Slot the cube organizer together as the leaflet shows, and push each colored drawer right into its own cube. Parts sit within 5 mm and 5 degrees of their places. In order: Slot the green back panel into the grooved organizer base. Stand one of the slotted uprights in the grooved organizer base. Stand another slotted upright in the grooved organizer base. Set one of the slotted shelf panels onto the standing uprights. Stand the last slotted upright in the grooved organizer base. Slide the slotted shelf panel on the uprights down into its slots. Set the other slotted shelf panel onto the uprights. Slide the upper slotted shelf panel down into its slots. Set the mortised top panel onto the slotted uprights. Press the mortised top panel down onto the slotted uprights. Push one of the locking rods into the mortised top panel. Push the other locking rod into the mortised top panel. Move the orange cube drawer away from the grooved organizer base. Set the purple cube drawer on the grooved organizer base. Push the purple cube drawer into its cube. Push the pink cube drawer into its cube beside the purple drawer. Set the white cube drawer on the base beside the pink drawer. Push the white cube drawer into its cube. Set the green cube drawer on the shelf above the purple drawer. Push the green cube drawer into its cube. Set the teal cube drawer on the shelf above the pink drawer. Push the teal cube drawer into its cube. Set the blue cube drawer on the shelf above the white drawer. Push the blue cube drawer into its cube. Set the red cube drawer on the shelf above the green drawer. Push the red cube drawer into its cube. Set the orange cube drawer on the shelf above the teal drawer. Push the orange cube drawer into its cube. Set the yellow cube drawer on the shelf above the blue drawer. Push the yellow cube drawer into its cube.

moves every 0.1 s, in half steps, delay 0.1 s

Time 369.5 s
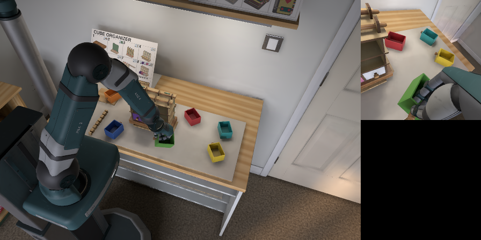C549 R483734428462592513591534525000t515540623i522554625m504555625e450598381

R449508549498426473500
R448506551499426472500
R448506551499428472500
R446508550501430470500
R446510547502430468500
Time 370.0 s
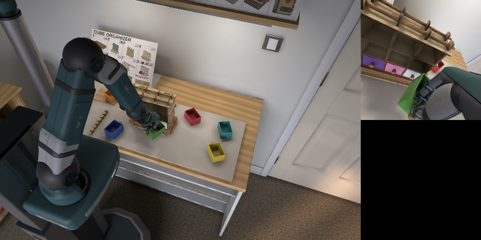C549 R472736439486599492561514578000t515540623i522554625m504555625e445599388

R448510544501434470500
R465504529500458480500
R485502513
hold
Rm501493496
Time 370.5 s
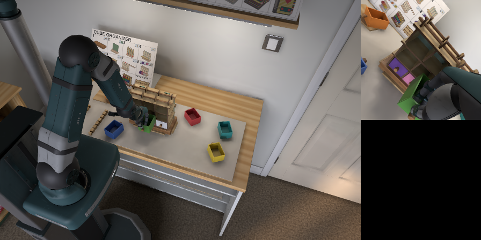C549 R466737445504599491536507593000t515540623i522554625m504555625e442601392

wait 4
R499500502
hold
hold
hold
B496500500
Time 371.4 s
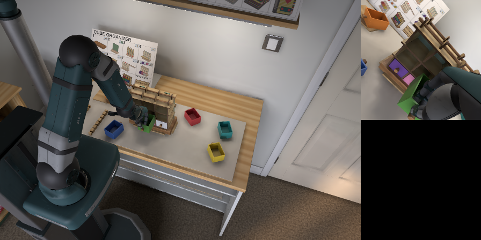C549 R465737446504600491536507593000t515540623i522553625m505554624e441601393

B483500500
B468500501
B458500501
Rt501511497 B457500501
B466500501
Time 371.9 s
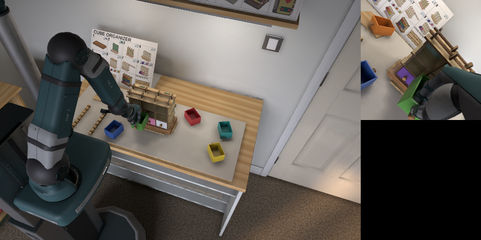C549 R454737450504600491536507593000t515540623i522553625m505554624e431601397

B482500501
hold
hold
hold
hold
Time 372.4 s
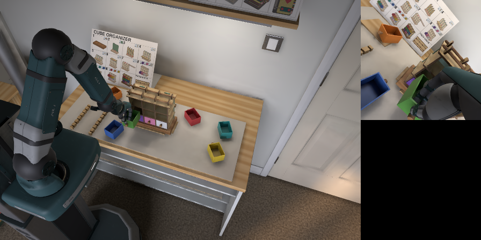C549 R446737453504600491536507593000t515540624i522553625m505554624e422601400

hold
hold
hold
R498498499
hold
